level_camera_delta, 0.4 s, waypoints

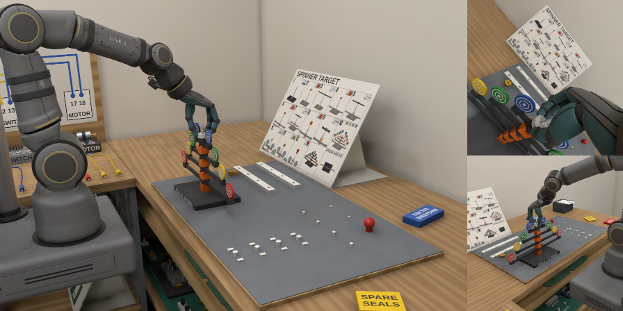R -90 308 1224, 1 100 -4, 91 0 41, 18, tips 12 23 104, 20 52 105, 5 55 105. Base. Camera 487, -1 29 96, 100 4 0

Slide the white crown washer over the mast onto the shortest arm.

R499500501500500500507t500497500i500504500m500504500 B500500500
